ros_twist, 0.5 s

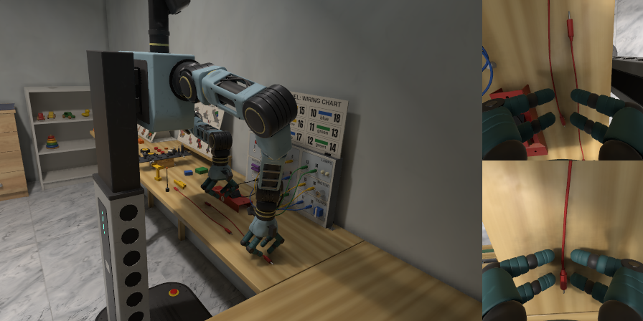R 206 -388 6, 0 4 -100, 100 -9 0, 18, tips 19 -17 109, 19 17 109, -19 17 109, -19 -17 109. L 224 -116 83, 0 -3 -100, -99 16 0, 18, tips 19 17 109, 19 -17 109, -19 -17 109, -19 18 109. Base. Camera -374 -1023 593, 57 76 -31, 80 -59 5

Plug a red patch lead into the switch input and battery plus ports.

right_twist: {linear: {x: -0.001, y: 0.000, z: -0.016}, angular: {x: 0.00, y: 0.00, z: 0.00}}
right_gripper: {position: 0.018}
right_thumb: {thumb_x: 0.000, thumb_y: 0.000, thumb_z: 0.000}
right_index: {index_x: 0.000, index_y: 0.000, index_z: 0.000}
right_middle: {middle_x: 0.000, middle_y: -0.002, middle_z: 0.001}
right_ring: {ring_x: 0.000, ring_y: 0.000, ring_z: 0.000}
left_twist: {linear: {x: 0.000, y: 0.000, z: -0.001}, angular: {x: 0.00, y: 0.00, z: 0.00}}
left_gripper: {position: 0.019}
left_thumb: {thumb_x: 0.000, thumb_y: 0.000, thumb_z: 0.000}
left_index: {index_x: 0.000, index_y: 0.000, index_z: 0.000}
left_middle: {middle_x: 0.000, middle_y: 0.000, middle_z: 0.000}
left_ring: {ring_x: 0.000, ring_y: 0.000, ring_z: 0.000}
cmd_vel: {linear: {x: 0.000, y: 0.000}, angular: {z: 0.000}}
